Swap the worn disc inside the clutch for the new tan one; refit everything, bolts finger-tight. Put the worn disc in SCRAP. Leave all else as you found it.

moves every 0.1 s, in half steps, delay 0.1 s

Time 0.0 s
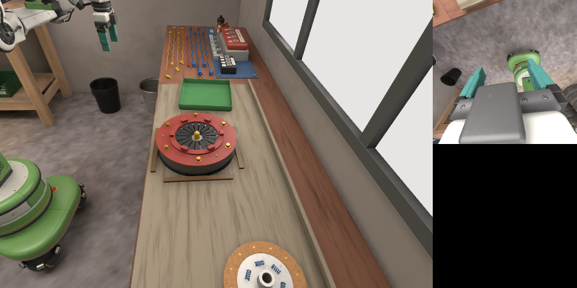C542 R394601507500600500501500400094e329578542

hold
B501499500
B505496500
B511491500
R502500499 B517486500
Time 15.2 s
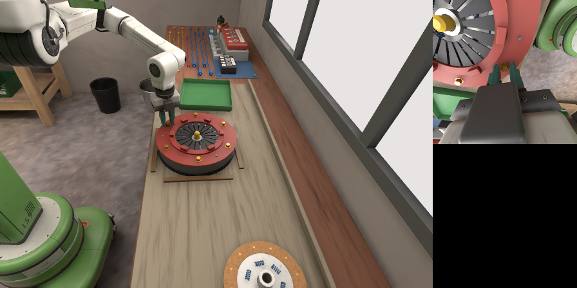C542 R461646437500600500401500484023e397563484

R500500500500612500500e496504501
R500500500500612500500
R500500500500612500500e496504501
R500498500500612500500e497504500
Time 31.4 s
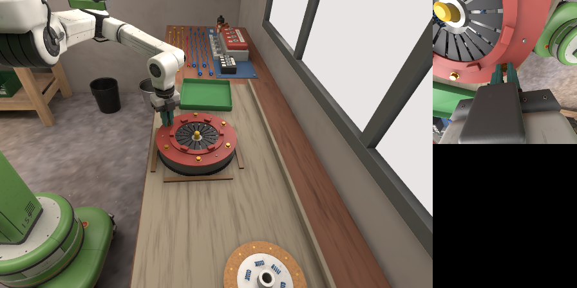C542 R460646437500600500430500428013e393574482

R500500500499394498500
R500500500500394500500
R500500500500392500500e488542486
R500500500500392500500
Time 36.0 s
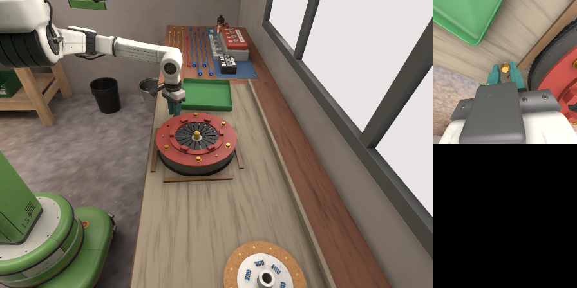C542 R462659470500600500576500435024e381587478

R499496498
R499488498
R500476500500508500500
R500468500500526500500
R500462500500548500500
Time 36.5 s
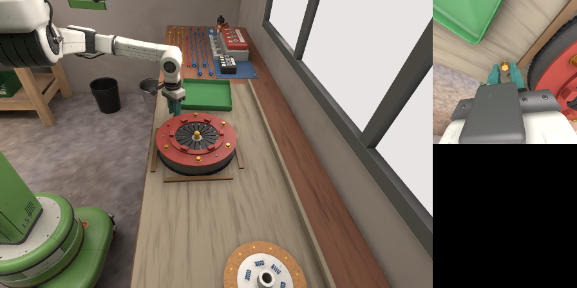C542 R462655470500600500570500429024e381584479

R500456500500574500500
R502452499500590500500e506446516
R502452499500596500500
R510456494500598500500
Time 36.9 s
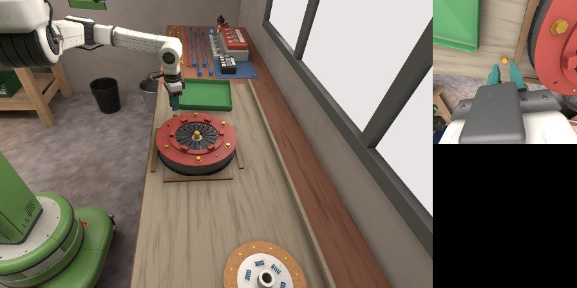C542 R462647470500600500527500404024e382574482

R526468484500600500500
R540480476500600500500e549474508
R551488470500598500500e563476507
R555492466500598500500e566482504
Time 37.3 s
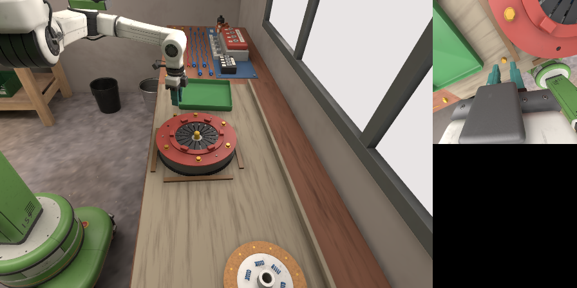C542 R469641466500600500457500410024e391568483

R560498463500598500500e571490500
R558502464500598500500e568494497
R551504470500598500500e557494496
R539506478500598500500e543502495
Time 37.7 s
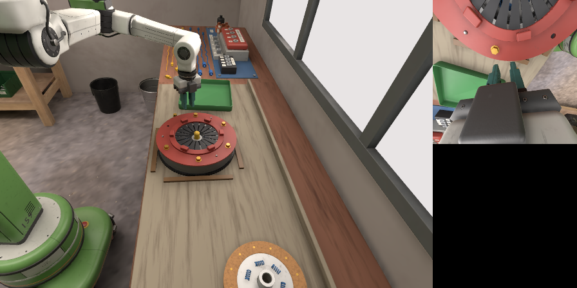C542 R481641459499600500408500460024e405567483

R526510484499598498500e523522493
R515514490499592498500e513524494
R509516495500574500500e507516496
R504516499502550499500e506506498
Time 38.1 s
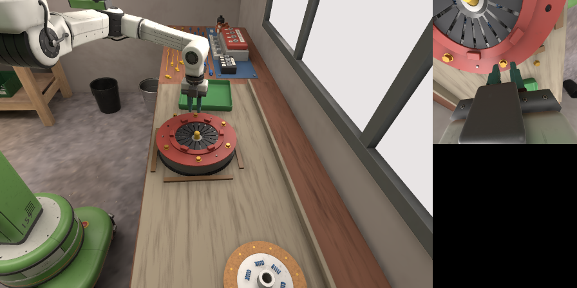C542 R486643456500600500403500526024e409570482

R502516499500524500500
R499514498
R499508498500500500500
hold
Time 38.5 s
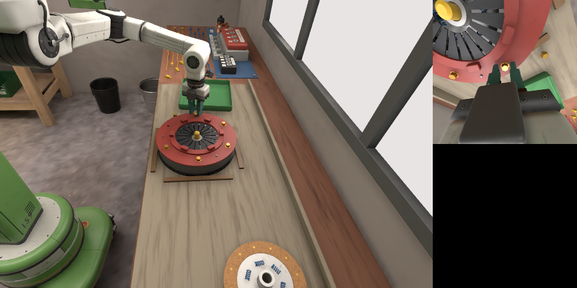C542 R486646456499600500409500541024e410571482

hold
hold
R500500500500500500484
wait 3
R500498500
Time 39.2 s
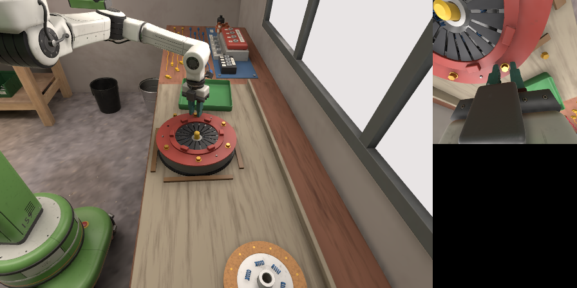C542 R486646456500600500409500541014e409571482

hold
hold
hold
R500498500500484500500
R500498500500444500500
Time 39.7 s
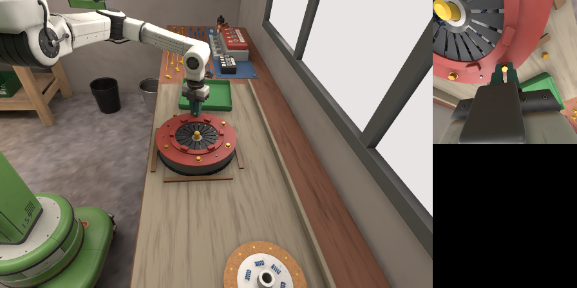C542 R486646456500600500407500538013e409572482

R500498500500408500500
R500498500500394500500e496514498
R500498500500392500500
R500498500500392500500
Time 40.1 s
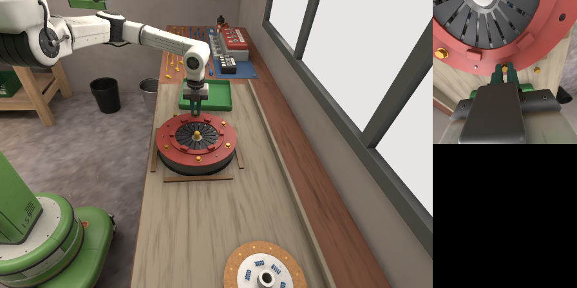C542 R486646456500600500402500478013e408575481

R500498500500392500500
R500498500500392500500e496518495
R500498500500394500500
R500498500500394500500
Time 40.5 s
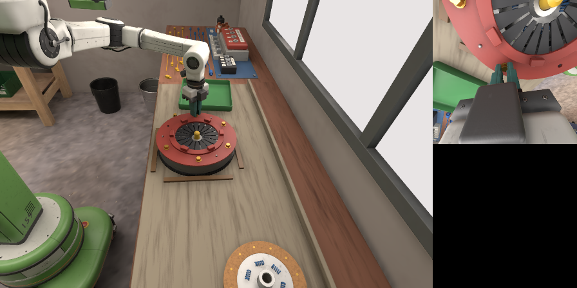C542 R486646456500600500454500411013e407580480

R500498500500392500500e498522494
R500498500500392500500
R501498502500392500500
R501498502500392500500
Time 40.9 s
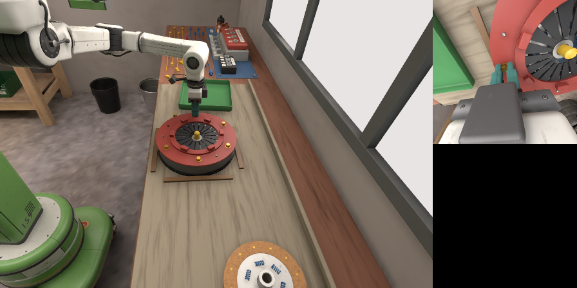C542 R486646456500600500520500402013e406585478

R501498502500392500500e498524491
R501498502500392500500
R501498502500392500500
R501498502500392500500e498528488
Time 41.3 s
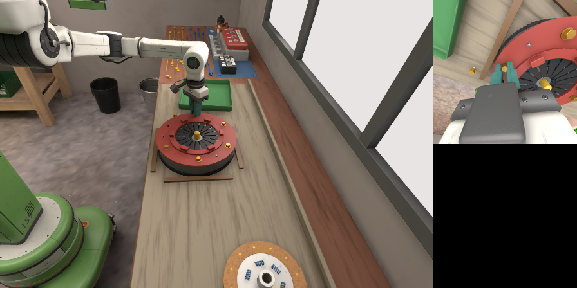C542 R486646456500600499583500444013e406592476

R501498502500392500500
R500498503500394500500
R500498503501394502500e499532483
R500498503501392502500e500508494
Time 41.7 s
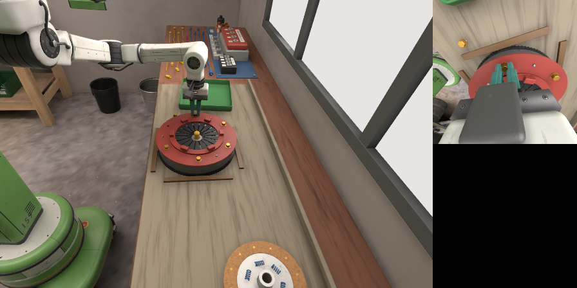C542 R486646456500600499598500518013e406598473

R498498501500392500500e500504497
R498498501502392499500
R498498501501408502510e501524486
R498498501501448502500
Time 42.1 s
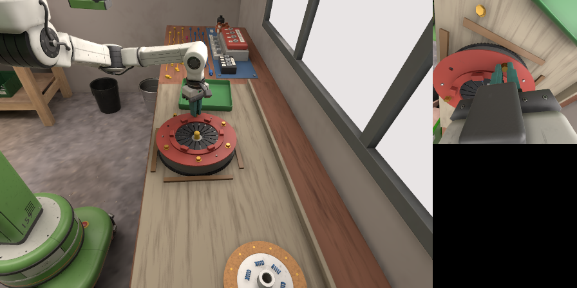C542 R486646456500600500559500581013e406601471

hold
hold
R500500500500500500500
hold
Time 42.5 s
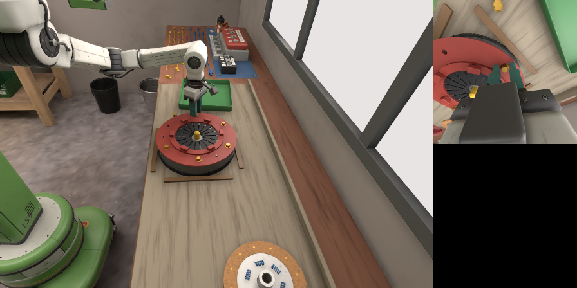C542 R486646456500600500546500589023e406602471

R500500500500518500500
R500500497500558500500
R500500500500594500500e498468520
R500498500500610500500
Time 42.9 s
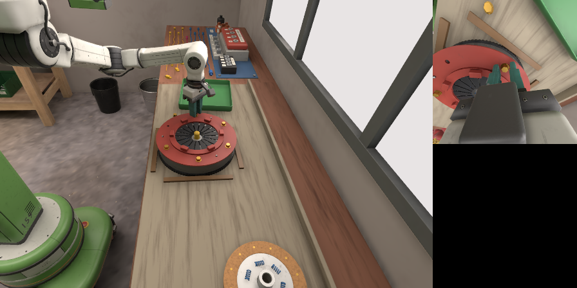C542 R486646456500600500575500566023e406598473

R500498500500612500500e498462520
R500498497499612498500
R500500500500612500500e500464516
R498500501500612500500
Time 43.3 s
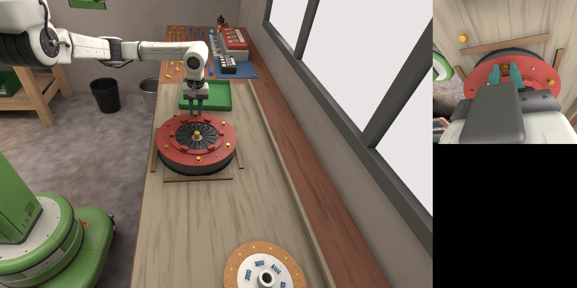C542 R486646456500600500598500481023e406591476

R500500500500610500500
R500500500498610501500e505468512
R500498500500612500500
R500498500500612500500
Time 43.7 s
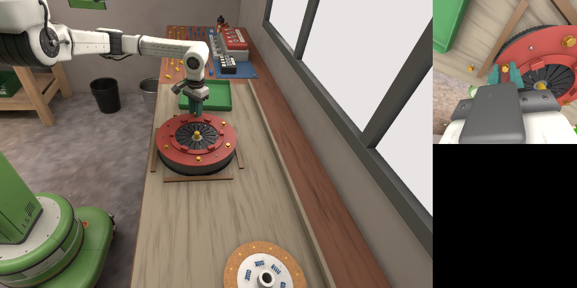C542 R486646456500600500563500423023e407585479

R499500498500612500500e505472509
R500500500500612500500
R500498500500612500500
R500498500500612500500e505474506
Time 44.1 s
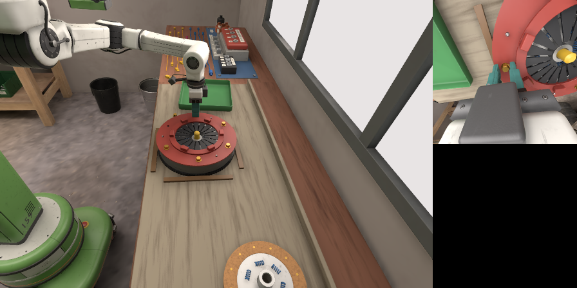C542 R486646456500600500488500401023e407579480

R500500500500612500500
R500500500500612500500
R499500498500612500500e505480503
R499498498500612500500
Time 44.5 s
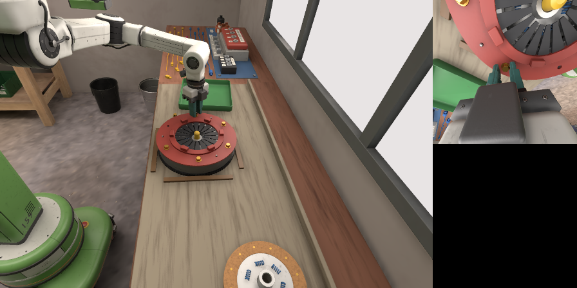C542 R486646456500600500420500440023e408575481

R500498500500612500500e504476505
R500500500500612500500
R500498500500612500500
R500498500500612500500e504484502
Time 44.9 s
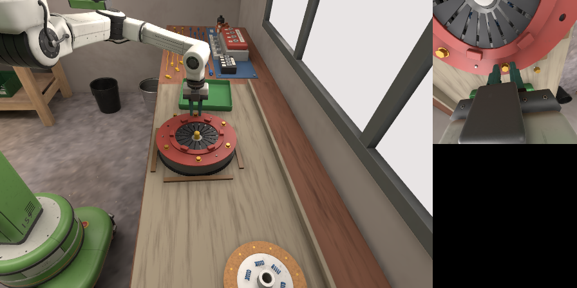C542 R486646456500600500404500526023e409571482

R500500500500610500500
R500500500500610500500e503480503
R499500498500596500500e498496501
R500498500500554500500
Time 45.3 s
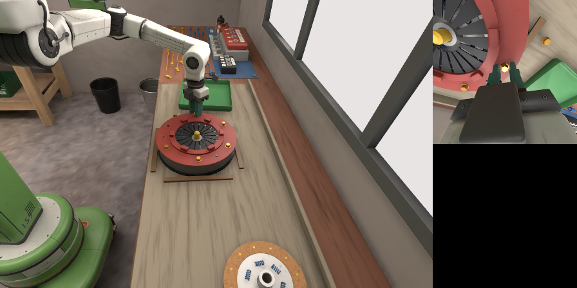C542 R486646456500600500444500583023e410568482

R500498500500518500500
hold
hold
R500500500500498500485
hold
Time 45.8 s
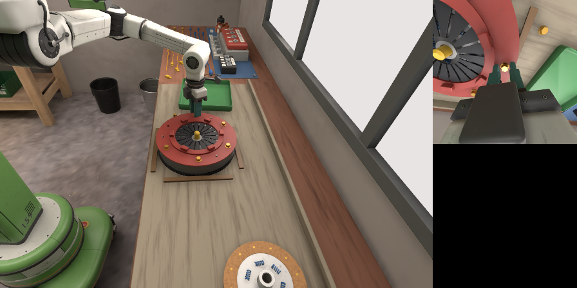C542 R486646456500600500447500585023e410568482

hold
hold
hold
hold
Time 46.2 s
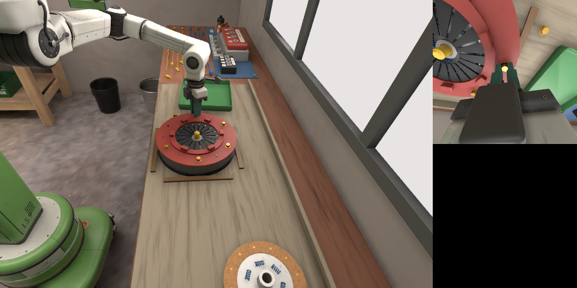C542 R486646456500600500446500584013e410569482

R498500501500498500500
R498500501500464500500
R500500500500422500500
R499500498500396500500
R499500498500390500500e497518497
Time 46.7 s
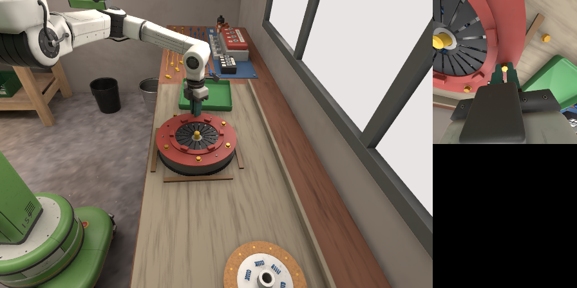C542 R486646456500600500414500551013e409571482

R500500500500388500500
R500500500500388500500
R500500500500388500500e495518497
R500500500500388500500
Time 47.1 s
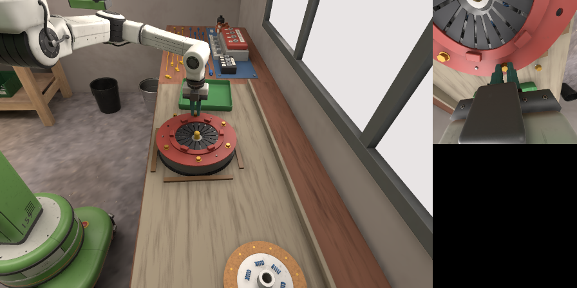C542 R486646456500600500401500484013e408575481

R500500500500388500500
R500500500500388500500e496522495
R500500500500388500500
R500500500500388500500
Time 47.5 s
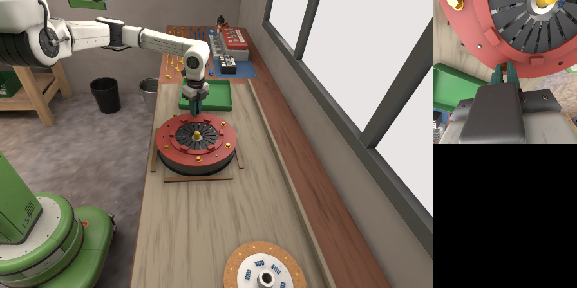C542 R486646456500600500452500412013e407580480

R502500499500388500500e496526493
R503500500500388500500
R501500502500390500500e496524493
R501500502502388499500
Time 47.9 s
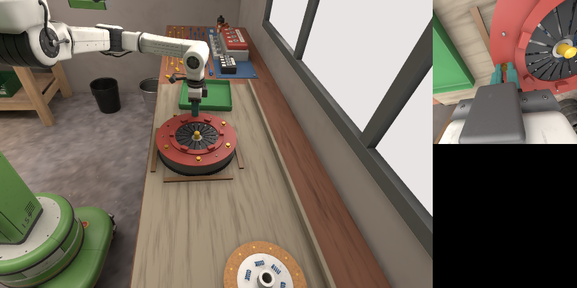C542 R486646456499600500520500402013e407585478

R501500502502388499500
R501500502502388499500e498530488
R501500502500388500500
R501500502500388500500e498530486
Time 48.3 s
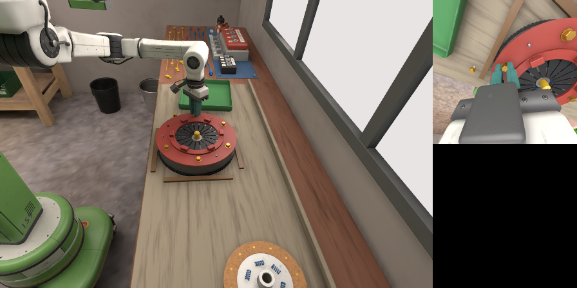C542 R486646455500600500584500446013e406592476

R501500502500388500500
R500500503502388499500e499532483
R500500503502388499500e499514493
R500500503500388500500e500506497
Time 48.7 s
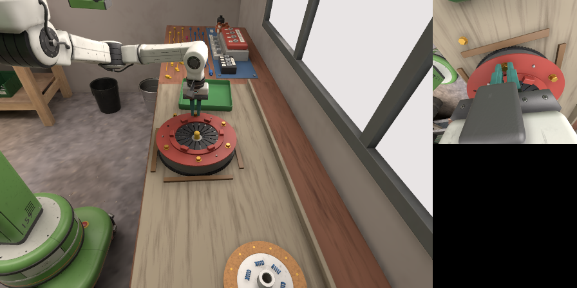C542 R486646455500600500597500524013e406597473

R500500503500388500500
R500500503500392500510e501530483
R498500501501424502500
hold
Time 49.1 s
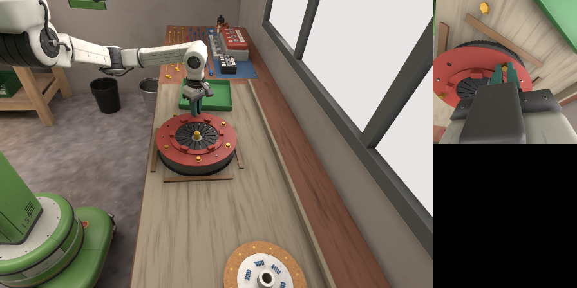C542 R486646456500600499553500585013e406602471

R498500501500494500500
hold
hold
R500500500501504502500
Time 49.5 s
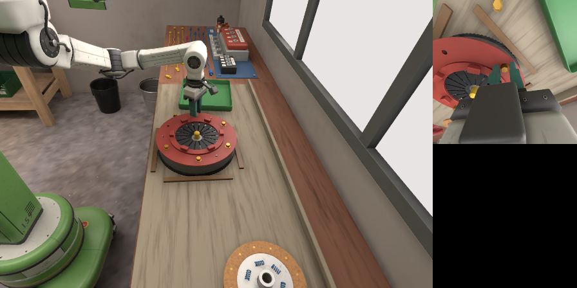C542 R486646456500600499547500588023e406602470

R500500500500536500500
R500500500500578500500e499472517
R499498498500604500500
R500498500500612500500e500460521
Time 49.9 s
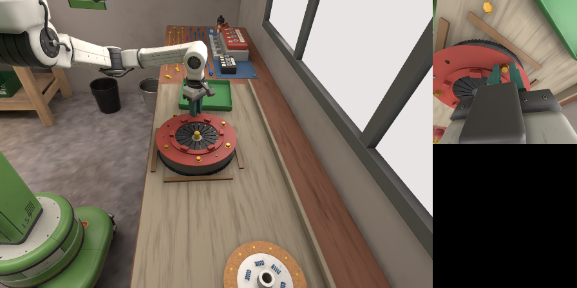C542 R486646456500600500575500566023e406598473

R502500499500612500500
R500500500500612500500
R499500498500612500500e500466516
R500498500499612498500
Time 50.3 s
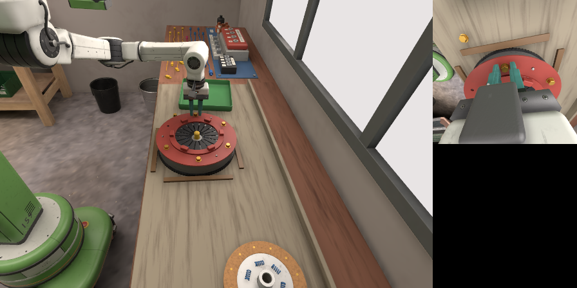C542 R486646456500600500600500491023e406591476

R500498500499612498500
R500500500500612500500e503470510
R500500500500610500500
R500498500500610500500e508468509
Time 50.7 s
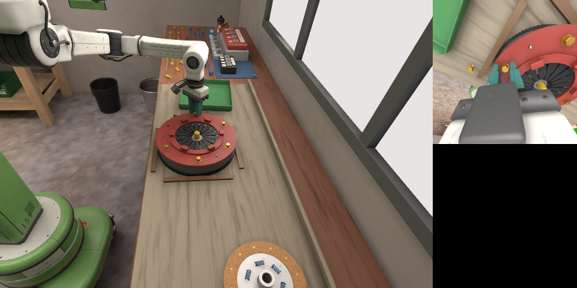C542 R486646456500600500555500416023e407584479

R499500498500612500500
R500500500500612500500
R500500500500612500500e505474506
R500498500500612500500
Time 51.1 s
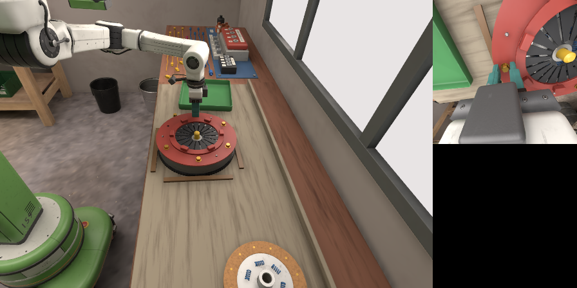C542 R486646456500600500477500403023e408579480

R500498500500612500500
R500500500500612500500e505474506
R498500501500612500500
R499498498500612500500
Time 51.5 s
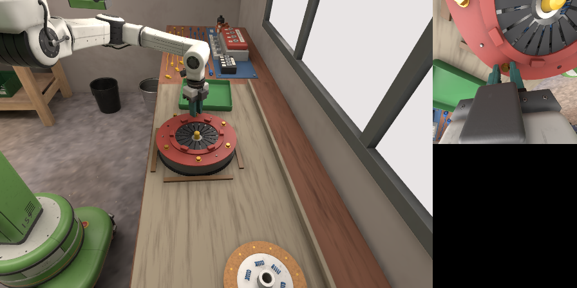C542 R486646456500600500414500449023e409574481

R499500498500612500500
R500500500500612500500e505478503
R500500500500612500500
R500498500500612500500
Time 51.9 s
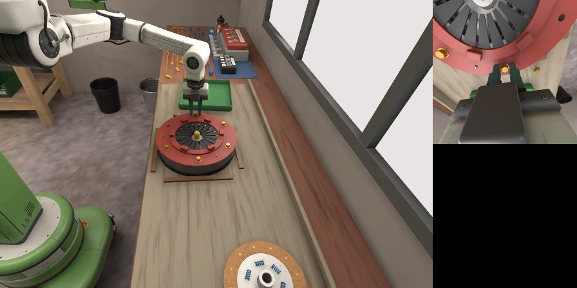C542 R486646456500600500401500517023e410570482

R502498499499612498500
R500498500499608498500e504482502
R497500500500574500500
R500500500500534500500
